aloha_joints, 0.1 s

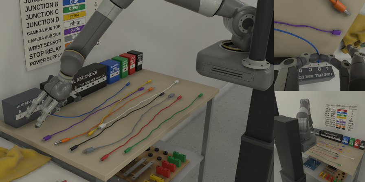R joints -39 64 -3 80 -5 14 -61, 665 430 71, 36 21 -91, -14 98 16, 0, tips 0 -14 159, 30 95 176, 0 8 161, -30 95 176. Torso joints 945. Base. Camera -388 1323 761, 52 -76 -40, -82 -58 3
[-0.674, 1.111, -0.058, 1.400, -0.087, 0.239, -1.057, 0.00, 0.000, -0.014, 0.159, 0.030, 0.095, 0.176, 0.000, 0.008, 0.161, -0.030, 0.095, 0.176, 0.945, 0.000, 0.000, 0.000]

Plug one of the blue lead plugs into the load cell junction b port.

[-0.773, 1.187, -0.185, 1.279, 0.023, 0.316, -0.966, 0.00, 0.000, -0.004, 0.152, 0.030, 0.095, 0.176, 0.000, -0.007, 0.151, -0.030, 0.095, 0.175, 0.945, 0.000, 0.000, 0.000]
